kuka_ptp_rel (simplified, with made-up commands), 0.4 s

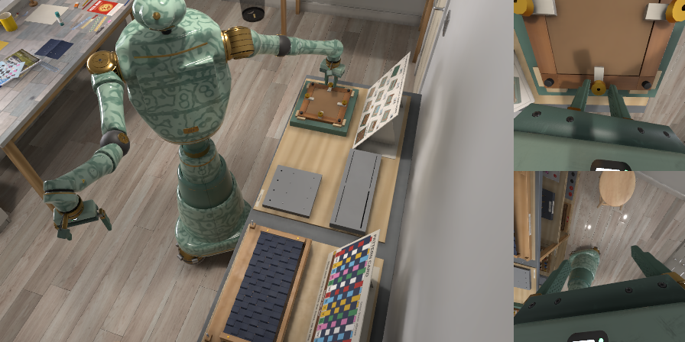R joints 75 -4 37 55 68 160 78, 576 -360 402, 0 1 -100, 0 -100 -1, 110. L joints -44 35 74 41 82 -86 -112, -177 710 87, -1 -1 -100, -70 -72 1, 33. Torso joints 490. Base. Camera 1355 40 1510, -61 10 -79, 24 97 -6

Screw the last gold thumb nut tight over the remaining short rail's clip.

L: PTP_REL {A1 0.69, A2 -0.12, A3 0.99, A4 0.15, A5 -1.41, A6 -0.56, A7 47.67}
